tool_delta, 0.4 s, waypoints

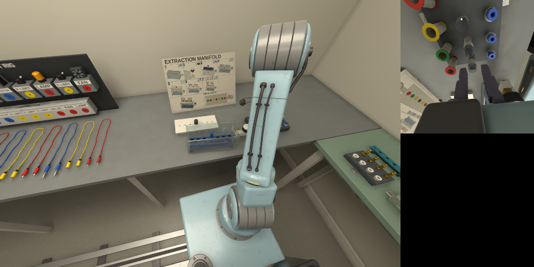R 293 517 527, 0 100 0, 21 0 -98, 24. Base. Head -15 52. Camera 608, 0 79 62, 100 0 0

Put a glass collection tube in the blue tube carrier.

R500500518 B500500500
